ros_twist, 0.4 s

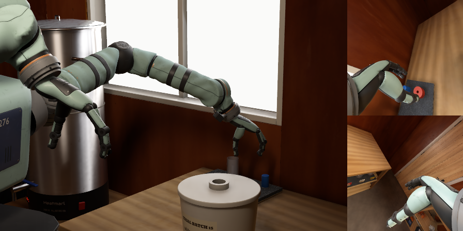R 415 -137 386, 0 0 -100, 100 0 0, 81, tips 13 -10 103, 18 89 104, 3 90 105. L 475 633 153, 0 0 -100, -89 -45 0, 55, tips 13 -5 105, 18 -73 106, 4 -73 105. Base. Camera 889 -842 638, -39 89 -24, 92 40 -2

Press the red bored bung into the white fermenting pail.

right_twist: {linear: {x: 0.000, y: 0.000, z: 0.000}, angular: {x: 0.00, y: 0.00, z: 0.00}}
right_gripper: {position: 0.081}
right_thumb: {thumb_x: 0.000, thumb_y: 0.000, thumb_z: 0.000}
right_index: {index_x: 0.000, index_y: 0.000, index_z: 0.000}
right_middle: {middle_x: 0.000, middle_y: 0.000, middle_z: 0.000}
left_twist: {linear: {x: 0.009, y: 0.093, z: -0.159}, angular: {x: 0.00, y: 0.00, z: 0.13}}
left_gripper: {position: 0.055}
left_thumb: {thumb_x: 0.000, thumb_y: 0.000, thumb_z: 0.000}
left_index: {index_x: 0.000, index_y: 0.000, index_z: 0.000}
left_middle: {middle_x: 0.000, middle_y: 0.000, middle_z: 0.000}
cmd_vel: {linear: {x: 0.000, y: 0.000}, angular: {z: 0.000}}
